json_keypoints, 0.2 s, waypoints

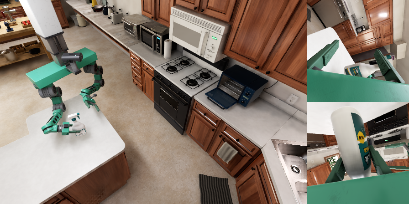R 404 -251 163, 52 77 -38, -83 56 0, 57. L 374 -52 240, 96 -27 -5, -12 -58 81, 104. Base. Camera 1457 -497 1394, -44 54 -72, 78 63 0
{"right": {"points": [341.6, -342.7, 208.3, 435.8, -272.5, 162.5, 371.9, -229.2, 162.6]}, "left": {"points": [258.3, -19.0, 245.9, 366.2, -87.5, 289.6, 381.0, -15.9, 189.5]}, "base": [0.0, 0.0, 0.000]}

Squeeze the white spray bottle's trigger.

{"right": {"points": [342.2, -342.5, 209.5, 431.1, -268.4, 164.4, 378.1, -232.5, 164.4]}, "left": {"points": [259.2, -18.5, 246.2, 367.1, -87.0, 289.9, 381.9, -15.3, 189.8]}, "base": [50.7, 17.6, 0.039]}
